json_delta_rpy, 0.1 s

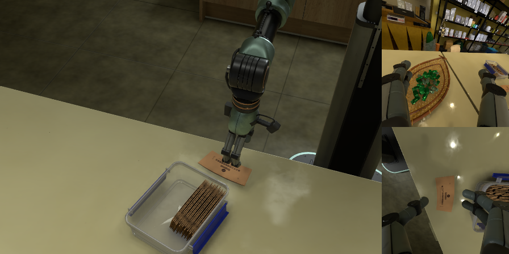R 387 -299 90, 0 0 -100, 99 -16 0, 63, tips 0 -41 140, 12 40 141, -12 40 141. L 436 296 247, 85 -44 -29, -39 -89 22, 126, tips 0 75 145, 12 -74 147, -12 -74 147. Camera 1150 -167 947, -66 -22 -71, -33 95 1

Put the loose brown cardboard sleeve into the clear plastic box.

{"right": {"position": {"x": 0.2, "y": 0.9, "z": -4.8}, "grip": 0.51}}
